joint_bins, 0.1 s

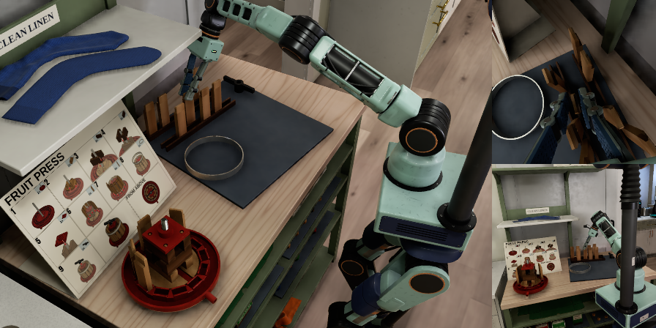R joints 7 62 -44 51 67 83 80, 711 -158 143, 27 40 -88, 83 -56 0, 20. Torso joints 386. Base. Camera 155 1094 1108, 21 -70 -68, -96 -28 0

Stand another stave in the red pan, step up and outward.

128 128 128 128 128 128 128 0 128 128 128 128
